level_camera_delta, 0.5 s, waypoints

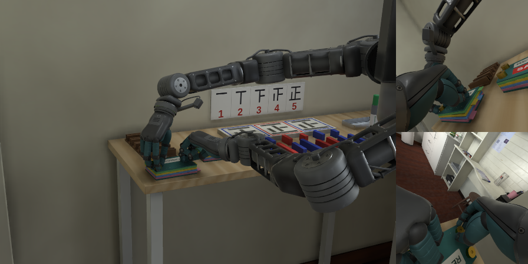R -101 499 1277, -1 100 -2, -47 -2 -89, 15, tips 15 31 124, 24 60 126, 6 62 126, -10 40 66. L -24 504 1332, -58 74 34, 63 67 -38, 0, tips 15 -49 122, 25 -50 126, 7 -51 126, -10 -41 62. Base. Camera 541, 0 30 95, 100 -2 0

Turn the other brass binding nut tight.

R502501500500569499485t502519493i498490496m500490495r500500495 L501506499499500499500t500500500i497507498m500506497r500500500 B500500500
